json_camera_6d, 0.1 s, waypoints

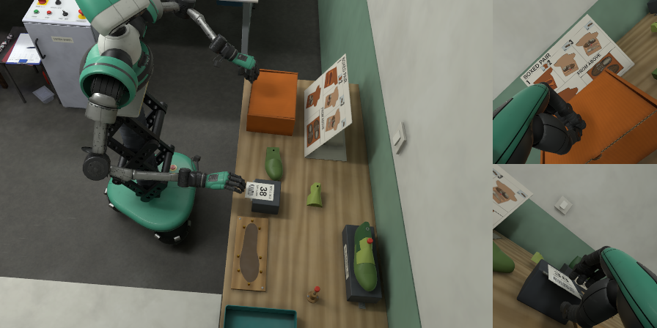R -31 91 1668, 74 45 50, 67 -36 -65, 36, tips 15 21 124, 21 72 126, 4 72 125, -13 73 121, -27 75 109. L 24 -378 1856, 26 61 75, -93 -4 36, 0, tips 12 -41 122, 22 -47 124, 4 -50 126, -13 -51 121, -27 -53 109. Base. Camera 1513, 4 -57 -82
{"right": {"position": [-0.031, 0.091, 1.668], "rotation": [0.111, -0.818, 0.564, 0.666, -0.360, -0.653], "gripper": 0.036, "thumb": [0.015, 0.021, 0.124], "index": [0.021, 0.072, 0.126], "middle": [0.004, 0.072, 0.125], "ring": [-0.013, 0.073, 0.121], "little": [-0.027, 0.075, 0.109]}, "left": {"position": [0.024, -0.378, 1.856], "rotation": [-0.248, 0.795, -0.554, -0.933, -0.042, 0.358], "gripper": 0.000, "thumb": [0.012, -0.041, 0.122], "index": [0.022, -0.047, 0.124], "middle": [0.004, -0.050, 0.126], "ring": [-0.013, -0.051, 0.121], "little": [-0.027, -0.053, 0.109]}, "base": [0.000, 0.000, 0.000]}

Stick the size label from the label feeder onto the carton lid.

{"right": {"position": [-0.030, 0.092, 1.670], "rotation": [0.115, -0.817, 0.564, 0.672, -0.354, -0.650], "gripper": 0.036, "thumb": [0.015, 0.022, 0.124], "index": [0.021, 0.072, 0.126], "middle": [0.004, 0.072, 0.126], "ring": [-0.013, 0.073, 0.121], "little": [-0.027, 0.075, 0.109]}, "left": {"position": [0.024, -0.379, 1.855], "rotation": [-0.245, 0.798, -0.551, -0.933, -0.038, 0.359], "gripper": 0.000, "thumb": [0.014, -0.042, 0.122], "index": [0.023, -0.050, 0.125], "middle": [0.004, -0.049, 0.126], "ring": [-0.013, -0.051, 0.121], "little": [-0.027, -0.053, 0.109]}, "base": [0.000, 0.001, 0.000]}
